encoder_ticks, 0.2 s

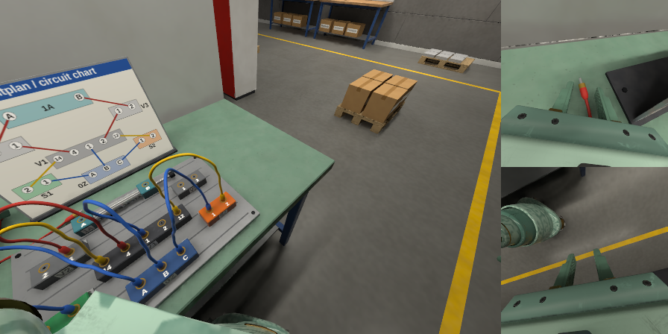R joints 136 90 -119 128 137 -120 31, 331 -397 178, 1 1 -100, 75 -67 0, 34. L joints 105 121 -127 76 -45 20 -62, 227 788 24, 67 35 -65, 45 -89 0, 41. Torso joints 342. Base. Head 12 47. Camera 142 17 497, 66 14 -74, 21 -98 0
3592,3077,690,3510,3605,683,2402,34,3248,3421,598,2914,1536,2274,1341,41,342,0,0,2048,2185,2587

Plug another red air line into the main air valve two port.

3591,3076,690,3510,3605,683,2402,34,3263,3420,584,2907,1538,2274,1333,41,342,0,0,2048,2184,2587
